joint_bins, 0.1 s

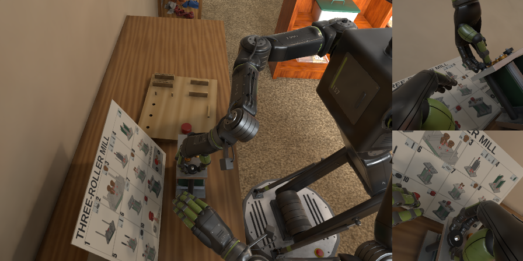R joints 90 -9 -92 63 53 -90 93, 568 103 158, 0 0 -100, 94 -35 0, 21, tips 11 30 123, 27 64 125, 5 67 125, -10 43 56, -22 42 51. L joints 28 41 -26 75 138 -44 -86, 581 207 107, 44 -67 -60, -42 43 -80, 96, tips 15 12 123, 21 -106 124, 4 -106 125, -13 -107 122, -28 -104 102. Torso joints 429. Base. Camera 667 555 839, -14 -65 -74, -99 16 5

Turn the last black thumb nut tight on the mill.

128 128 128 127 128 128 128 71 128 126 128 128 130 128 128 130 128 128 128 128 128 128 128 128 128 128 128 128 128 128 255 128 128 128 128 128 128 128 128 128 128 128 128 128 128 128 128 128 128 128
